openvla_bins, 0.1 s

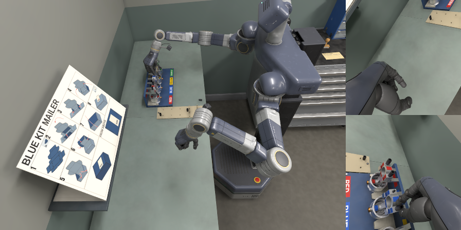R -127 -282 1443, 9 64 77, -65 62 -44, 0, tips 7 38 125, 24 54 127, 7 45 72, -10 41 65, -21 40 57. L 78 137 963, 32 69 65, 84 11 -53, 12, tips 15 -27 124, 15 -65 125, 7 -43 74, -10 -40 66, -22 -39 60. Base. Camera 1074, -9 -63 -77

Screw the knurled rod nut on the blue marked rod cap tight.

128 128 128 128 128 128 0 130 127 127 127 128 128 128 128 128 128 128 128 128 128 128 128 128 128 128 128 128 31 128 128 128 128 128 128 128 128 128 128 128 128 128 128 128 128 128 128
